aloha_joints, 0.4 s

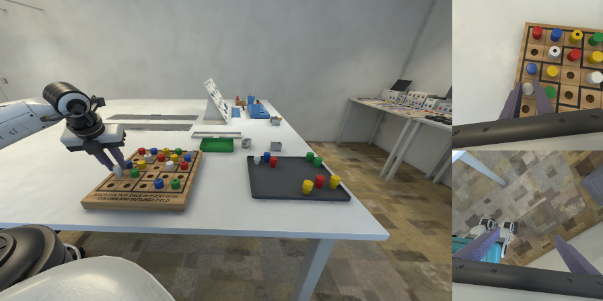R joints 2 139 25 95 -36 104 -158, 328 -339 275, 0 0 -100, 0 -100 0, 128. L joints 89 127 -69 117 -99 91 48, 215 654 70, 22 36 -91, 86 -51 0, 26. Torso joints 377. Base. Head 45 28. Camera 135 64 375, 63 62 -46, 70 -71 0
[1.555, 2.215, -1.209, 2.043, -1.730, 1.588, 0.838, 0.20, 0.043, 2.433, 0.431, 1.650, -0.633, 1.822, -2.752, 1.00, 0.377, 0.000, 0.000, 0.000, 0.779, 0.483]

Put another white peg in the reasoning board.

[1.586, 2.225, -1.279, 2.061, -1.763, 1.554, 0.846, 0.13, 0.043, 2.430, 0.429, 1.656, -0.635, 1.819, -2.751, 1.00, 0.379, 0.000, 0.000, 0.000, 0.779, 0.483]
